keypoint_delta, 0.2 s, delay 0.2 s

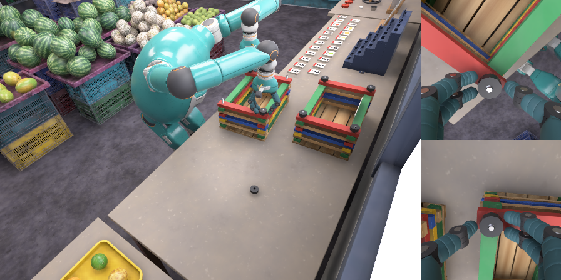R 142 631 800, 0 100 0, -92 0 39, 32, tips 0 -25 145, 12 24 146, -12 24 147. L 123 632 1123, 0 100 0, -100 0 -10, 33, tips 0 25 145, 12 -24 146, -12 -24 147. Base. Camera 1585, -7 69 72, 99 10 0

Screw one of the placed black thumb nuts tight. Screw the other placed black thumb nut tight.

R499500503499501543503501452t500500500i500500500m500500500 L501501499521499458479499543t500500500i500500500m500500500
